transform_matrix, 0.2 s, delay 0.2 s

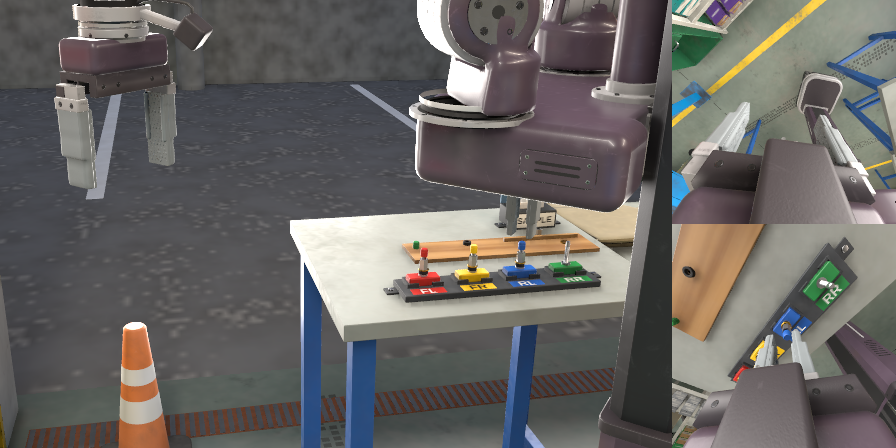R 162 -322 100, 0 -1 -100, -100 -5 0, 24. L 323 432 357, 0 0 -100, 0 -100 0, 94. Base. Camera -262 970 562, 50 -80 -33, -85 -53 1
right matrix: 0.053 -0.999 0.001 0.162 -0.999 -0.053 -0.006 -0.322 0.006 -0.001 -1.000 0.100; gripper: 0.024
left matrix: 1.000 0.000 -0.001 0.323 0.000 -1.000 0.001 0.432 -0.001 -0.001 -1.000 0.357; gripper: 0.094
base: 0.000 0.000 0.000

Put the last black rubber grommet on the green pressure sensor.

right matrix: 0.446 -0.895 0.004 0.241 -0.895 -0.446 -0.008 -0.377 0.009 0.000 -1.000 0.079
left matrix: 1.000 0.000 -0.001 0.323 0.000 -1.000 0.000 0.432 -0.001 0.000 -1.000 0.357
